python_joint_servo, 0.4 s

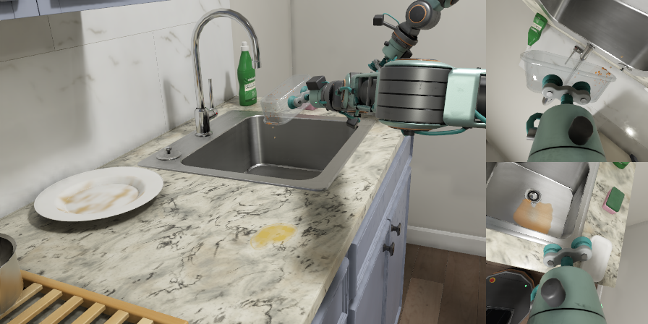R joints 146 36 39 115 49 3 126, 592 -278 1076, 61 -3 -79, 44 -81 38, 40. L joints 96 21 75 92 6 41 -54, 725 -28 1061, 88 -44 -18, 37 87 -32, 0. Torso joints 642. Camera 333 1026 1340, 44 -82 -37, -89 -45 -7
right.servo_j([2.543, 0.634, 0.677, 2.007, 0.861, 0.050, 2.193])
right.gripper.move(0.040)
left.servo_j([1.683, 0.368, 1.310, 1.601, 0.105, 0.722, -0.945])
left.gripper.move(0.000)
torso.move(0.642)

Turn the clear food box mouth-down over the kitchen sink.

right.servo_j([2.534, 0.635, 0.674, 2.011, 0.856, 0.061, 2.195])
left.servo_j([1.749, 0.333, 1.223, 1.600, 0.129, 0.750, -1.155])
torso.move(0.647)
